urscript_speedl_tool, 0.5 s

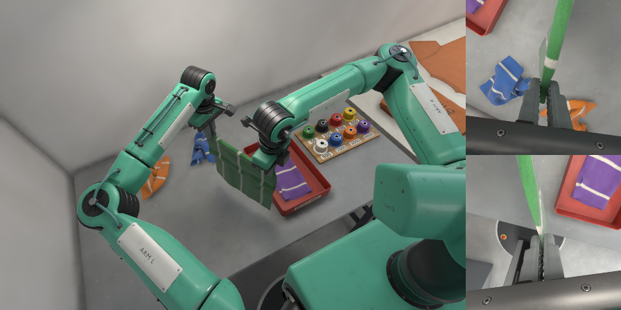R 53 627 395, 0 100 1, 62 -1 78, 3. L -128 623 545, 0 100 0, -63 0 -78, 10. Base. Camera 957, -7 80 59, 100 9 0

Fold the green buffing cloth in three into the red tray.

speedl(in_tool([0.003, 0.049, 0.000, 0.00, 0.00, 0.59]), a=5) # right
rq_move(243) # right
speedl(in_tool([0.016, -0.185, 0.000, 0.01, 0.01, 0.59]), a=5) # left
rq_move(244) # left
set_base([0.000, 0.000, 0.000])
